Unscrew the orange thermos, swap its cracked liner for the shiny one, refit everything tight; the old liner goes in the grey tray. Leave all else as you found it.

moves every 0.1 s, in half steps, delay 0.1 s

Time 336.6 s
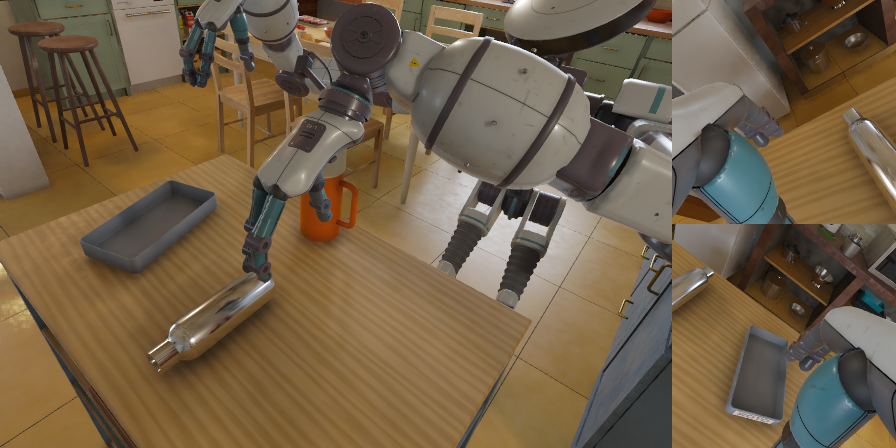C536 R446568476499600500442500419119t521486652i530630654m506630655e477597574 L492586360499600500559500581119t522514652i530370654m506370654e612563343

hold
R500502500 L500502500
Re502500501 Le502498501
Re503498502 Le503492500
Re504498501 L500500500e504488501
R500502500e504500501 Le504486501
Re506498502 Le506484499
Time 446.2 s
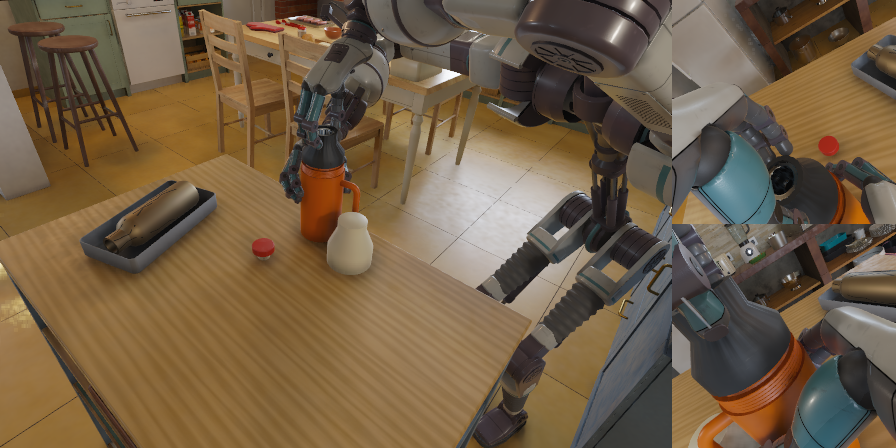C536 R500616439526550417405500470084t522507653i530610655m506613655e550572597 L501583438499600502544499590061t521483653i534402654m509401654e564512359

L500502500497398498500t500497500i500502500m500502500e471508576
L498500499498398499500t500495500i500505500m500504500e488478576
L500496500498412499500t500495500m500504500e496470565
L502496501498448499500t500496500i500505500m500504500
Lt500496500i500505500m500504500
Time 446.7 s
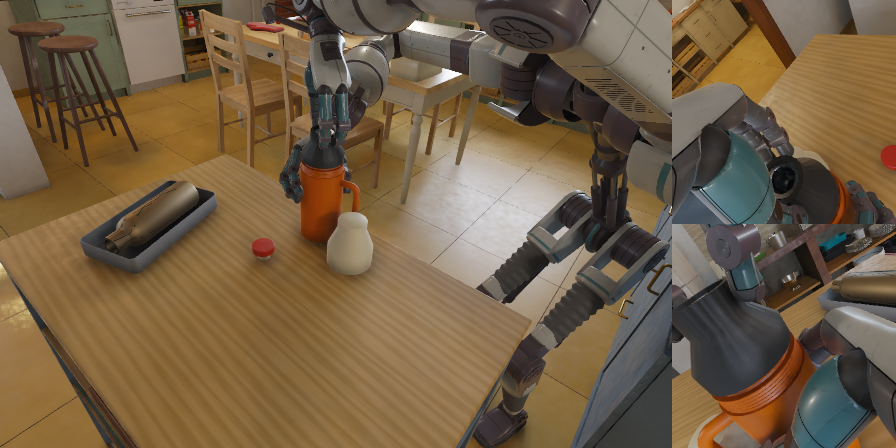C536 R500616439526550417405500470084t522507653i530610655m506613655e550572597 L501583438499600500459499591052t522478653i534407654m509405654e558511378

Lm500504500
Lt500501500i500499500m500504500
L500500500498512499500m500504500
L500500500498550499500t500497500i499502500m501500500e506500479
L499500502500584500500t501482497i499509499m500505498e509510452
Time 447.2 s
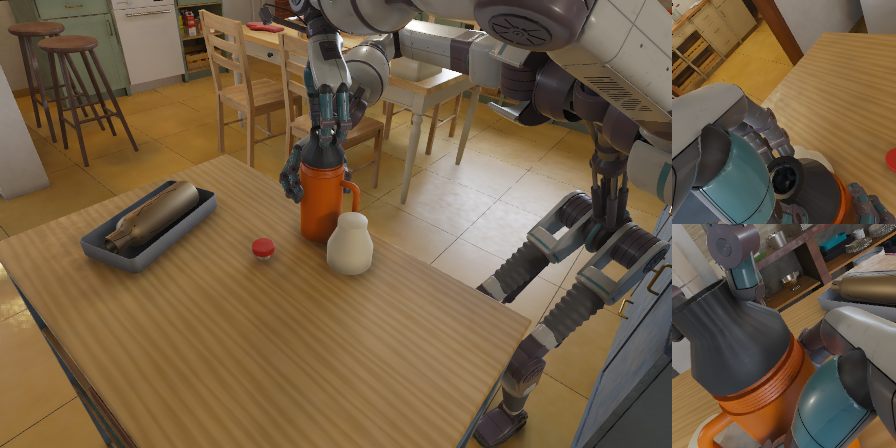C536 R500616439526550417405500470084t522507653i530610655m506613655e550572597 L501583438500600500465500594050t522479653i534408654m509410654e558511378

L500500500500600500500t502469493i498516497m500512496e522492441
L501500498500602500500t503464490i498518496m499517495e532476437
L502500501502602501500t503466491
L502500501502602501500t503465490i498519496m499518495
L501500498502602501500
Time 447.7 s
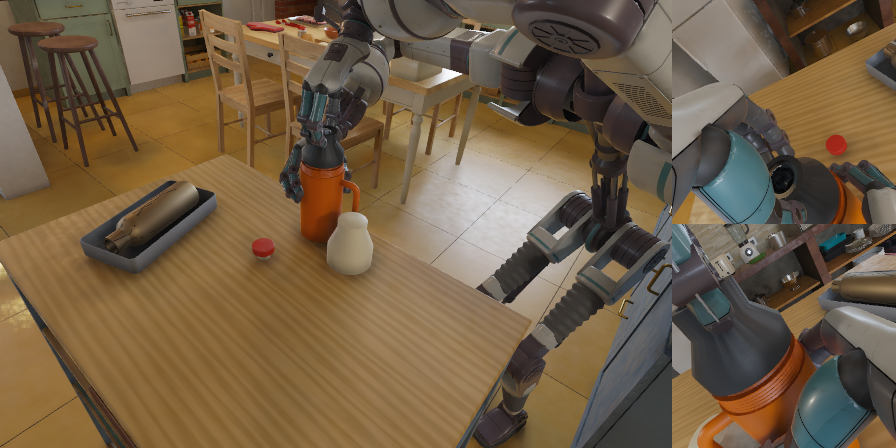C536 R500616439526550417405500470084t522507653i530610655m506613655e550572597 L501584439501600499561500579044t522475653i533410654m508411654e565510359

L501500498503600500500t502465490
L501500498503600500500
L501502498503600500500e541554396
L501502498503598500500
L501502498504594498500e535562416
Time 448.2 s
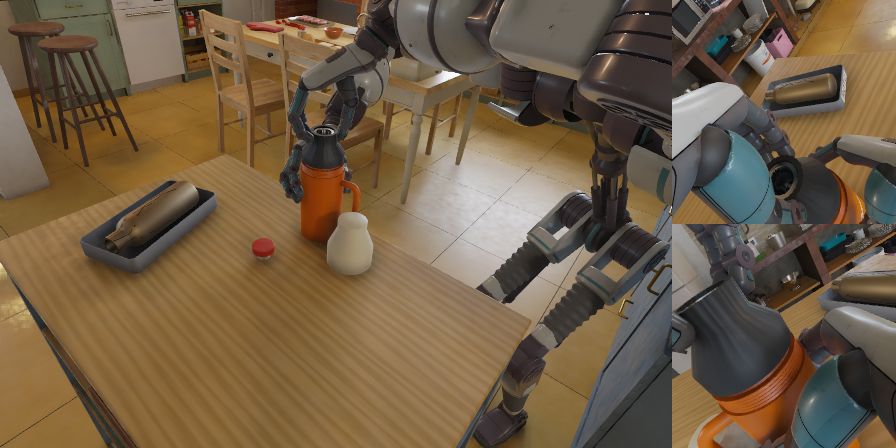C536 R500616439526550417405500470084t522507653i530610655m506613655e550572597 L502584439500600498600500508044t522475653i533411655m508411654e573518338

L498502499504588498500
L498502499504582498500
L500502500504578498500e508564463
L501502498504578498500
L501504498502578497500
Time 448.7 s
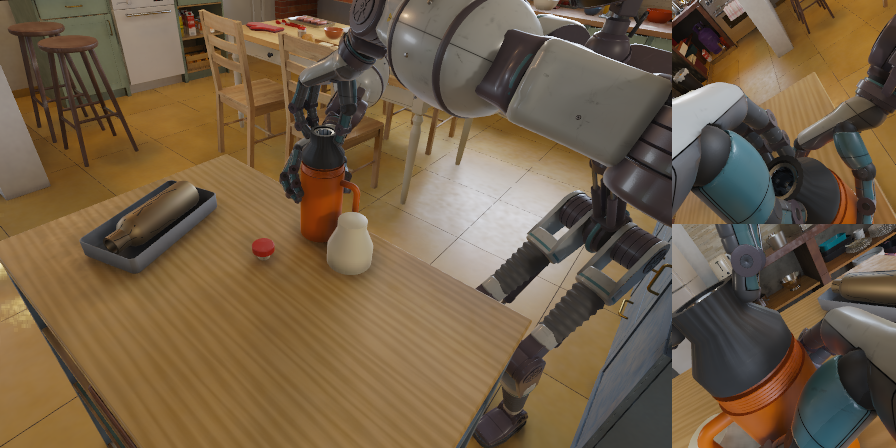C536 R500616439526550417405500470084t522507653i530610655m506613655e550572597 L502583439499600499572500430044t522475653i533411655m508411654e578537322

L498504499502578497500
Re500498500 L500504500501580496500e464570521
L500504500501584496500
L502504501501590496500e446556555
L502504501498596496500t500476495i499512498m500511497
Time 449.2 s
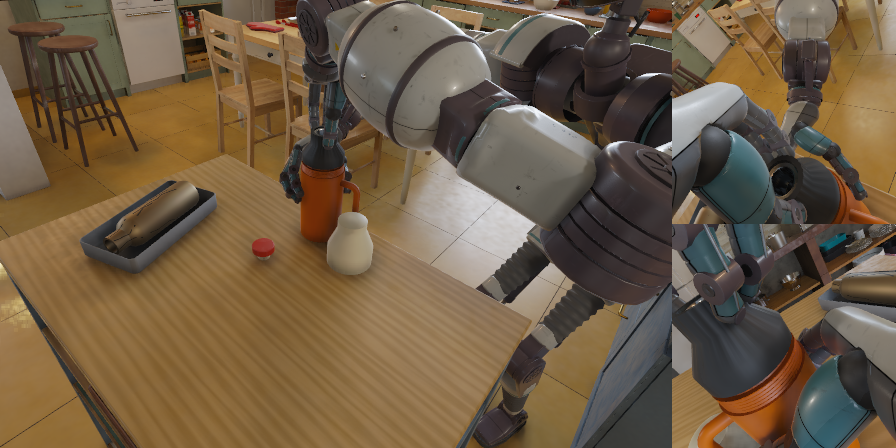C536 R500616439526550417405500470084t522507653i530610655m506613655e550572597 L502583438499600500513501401043t522475653i533411655m508411654e571552325

L500504503498600496500t500494499i500503499m500503499e440526583
L500504503498590496500t501500500i500499500m500499500
L500504503498552496500t501500500
L502504501497518498500t501500500i500499500m500499500
Lt500500499i500499500m500499500
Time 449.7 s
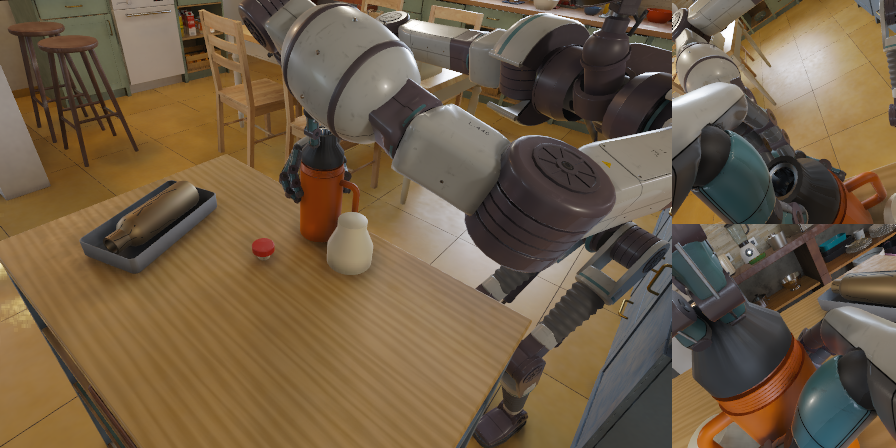C536 R500616439526550417405500470084t522507653i530610655m506613655e550571597 L501584438499600501447500415048t522478653i534409655m508409654e558560343

L501502498498488499500t500503500i500496500m500496500
L500502500498450499500t499506500i500493500m501492500e530490453
L500500500500416500500t499507500i500493500m501491500
L502496497502402501500t500504500m501496500e558468419
L502498497502402501500t500501500
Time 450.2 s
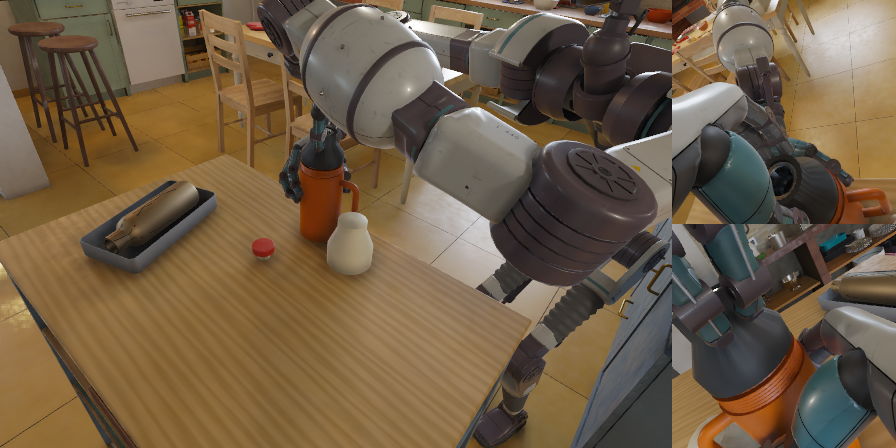C536 R500616439526550417405500470084t522507653i530610655m506613655e550571597 L502584438501600499495499400063t521484653i534402655m509400654e566555331

L500496500503408502500t500499500e557442440
L499496502503416502500
L499496502502420504500t500499500
L502500501500422503500
L502498501500424503500e522424504
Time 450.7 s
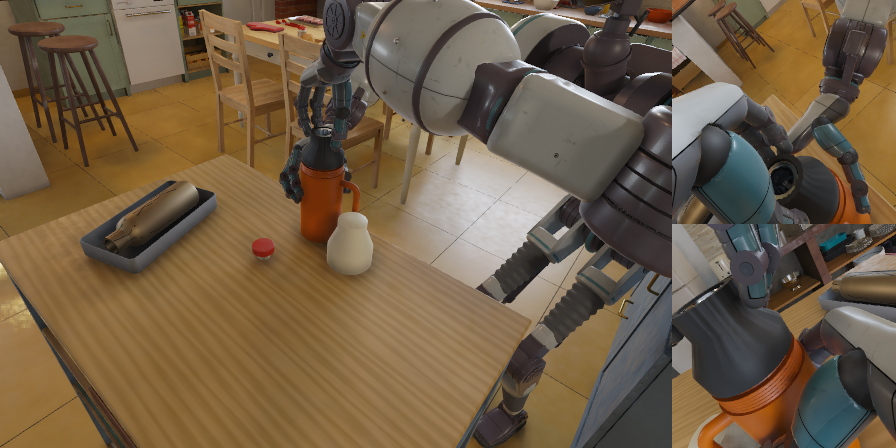C536 R500616439526550417405500470084t522507653i530610655m506613655e550571597 L502584438501600499561499421062t522483653i534401655m509401654e576542323

L500498500500424503500
L499496502500422503500e498452523
L499496502500420503500
L499498502499414502500
L500498503499408502500e472436574
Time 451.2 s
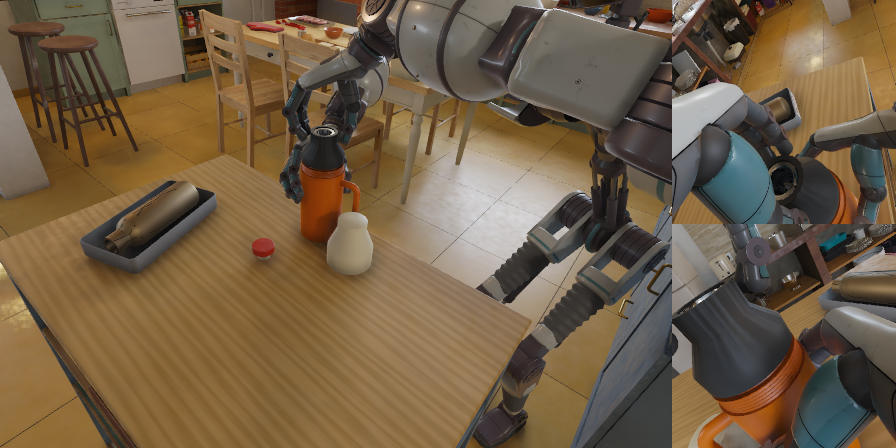C536 R500616439526550417405500470084t522507653i530610655m506613655e550572597 L502584438501600501598499481061t522483653i534401655m509401654e577527327

L499498504498402503500
L499498502496400502500e460444600
L499498502497398500500
L499498502496398499500e458466609
L499500502496398499500
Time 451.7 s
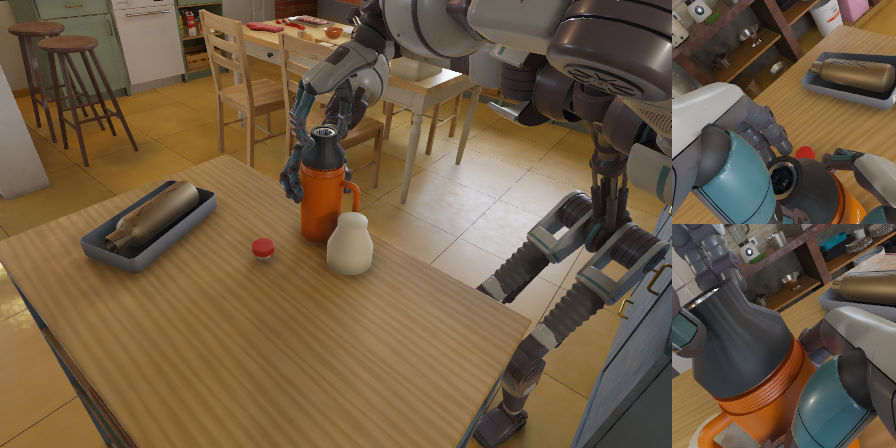C536 R500616439526550417405500470084t522507653i530610655m506613655e550572597 L501584439500600502576498565061t522483653i534401655m509401654e568514348

L500498503496396499500
L500500500496396499500
L500502500497398498500t500498500i500502500m500502500e468514573
L500500500498400499500t500495500i500505500m500505500e483488572
L500498500498408499500i500505500e495472566
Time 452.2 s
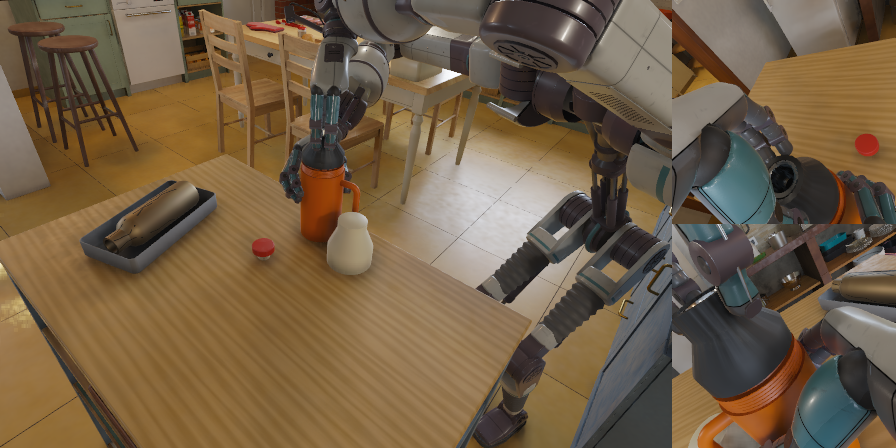C536 R500616439526550417405500470084t522507653i530610655m506613655e550572597 L501584438500600501492499600060t522482653i534402655m509402654e558515370

L500496500497444498500t500496500i500505500m500505500
L500498500498480499500t500496500i500505500m500505500
Li500505500m500505500
Lt500496500i500505500m500499500
L500500500500508500500t500492499i500504499m500503499
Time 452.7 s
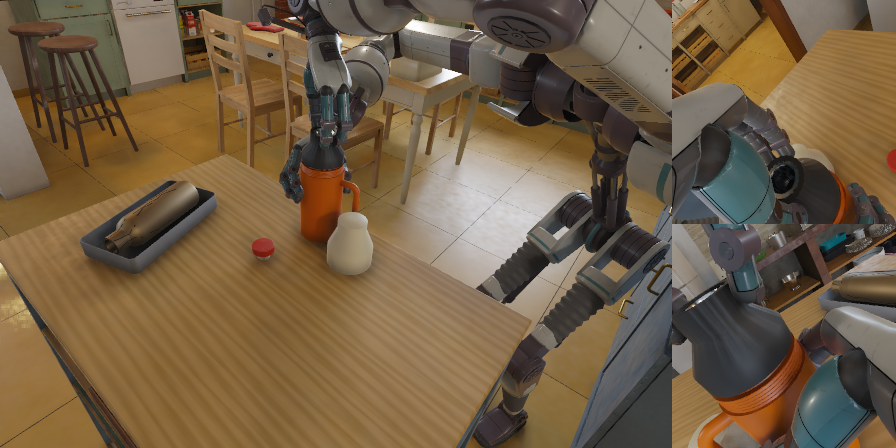C536 R500616439526550417405500470084t522507653i530610655m506613655e550572597 L501584438500600500459500591048t522478653i534410655m509408655e558511378

L499500502498546499500t501478496i499510498m500510497
L499502502498582499500t503466491i498516496m499517495e508510453
L502500501500598500500t503465490i498517496m499517495e517500440
L501500498502602501500t503464490i498519496m499519495e531480436
L501500498502602501500m500519494
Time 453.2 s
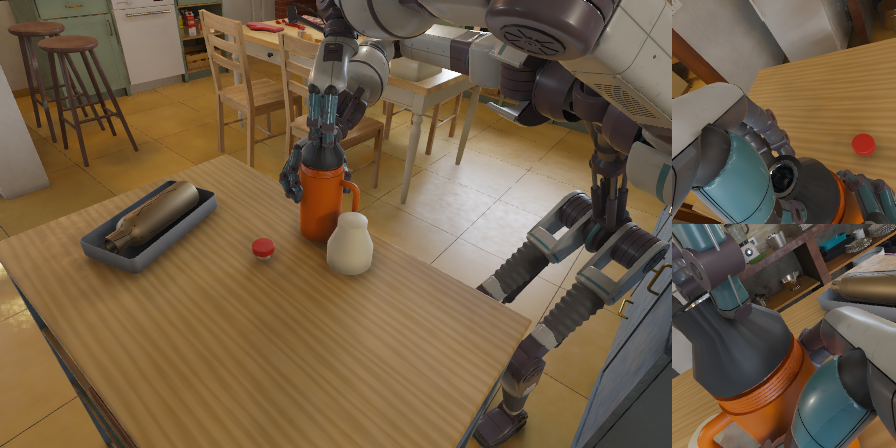C536 R500616439526550417405500470084t522507653i530610655m506613655e550572597 L501584438501600500516500599044t522474653i534410655m508409654e560512371

L502500501500602500500
L500502500500602500500i498518495m500518494
L501502498502602501500
L501502498504602501500
L501502498503602500500e542552394
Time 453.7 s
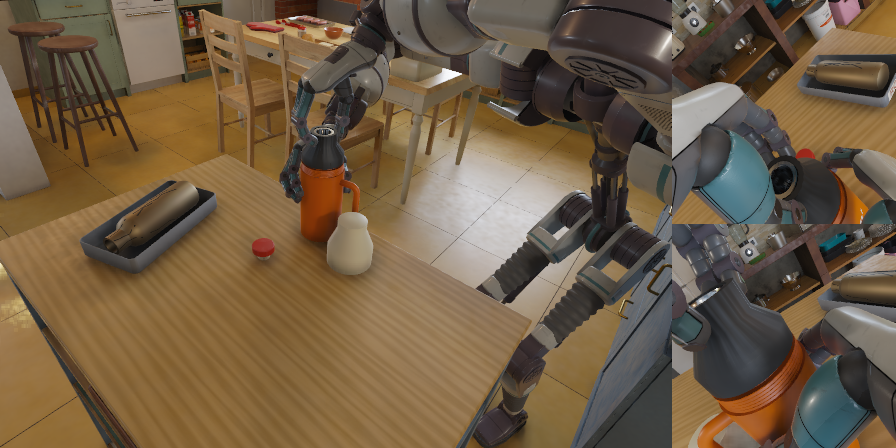C536 R500616439526550417405500470084t522507653i530610655m506613655e550571597 L501584439500600499589500545044t522475653i534412655m509410654e568513349

L500502497503598500500
L501502498503594500500e535562416
L501502498504588498500
L500502500504582498500
L498504499504578498500e508564463
